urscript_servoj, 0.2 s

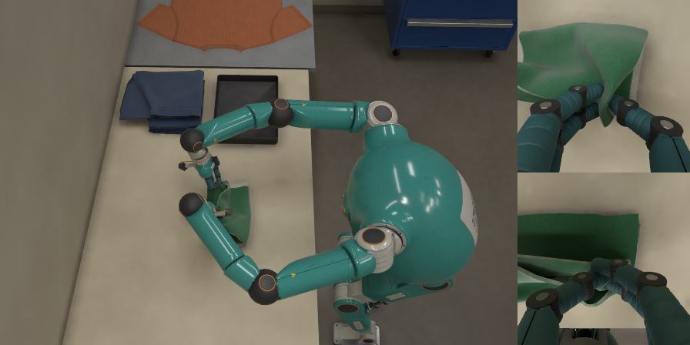R joints 129 23 -75 37 -78 109 -57, 597 -11 102, -23 -4 -97, 19 -98 0, 0, tips 0 -7 144, 12 -4 143, -12 7 146. L joints 110 59 -59 79 110 -96 -35, 564 135 95, -19 -32 -93, -16 94 -30, 2, tips 0 12 147, 12 -7 147, -12 -8 147. Torso joints 338. Base. Camera 306 1023 1651, 8 -58 -81, -99 -14 0
servoj([2.2440, 0.4074, -1.3063, 0.6505, -1.3668, 1.8942, -0.9930]) # right
rq_move(255) # right
set_thumb([0.000, -0.007, 0.144]) # right
set_index([0.012, -0.004, 0.143]) # right
set_middle([-0.012, 0.007, 0.146]) # right
servoj([1.9120, 1.0311, -1.0257, 1.3734, 1.9208, -1.6805, -0.6082]) # left
rq_move(250) # left
set_thumb([0.000, 0.012, 0.147]) # left
set_index([0.012, -0.007, 0.147]) # left
set_middle([-0.012, -0.008, 0.147]) # left
set_torso([0.338])
set_base([0.000, 0.000, 0.0000])

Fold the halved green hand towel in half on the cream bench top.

servoj([2.2454, 0.4196, -1.3023, 0.6762, -1.3625, 1.8969, -0.9771]) # right
set_thumb([0.000, 0.004, 0.139]) # right
set_index([0.012, -0.008, 0.141]) # right
set_middle([-0.012, -0.003, 0.142]) # right
servoj([1.9119, 1.0297, -1.0234, 1.3698, 1.9278, -1.6845, -0.6073]) # left
rq_move(255) # left
set_thumb([0.000, -0.007, 0.138]) # left
set_index([0.012, 0.006, 0.141]) # left
set_middle([-0.012, 0.005, 0.141]) # left
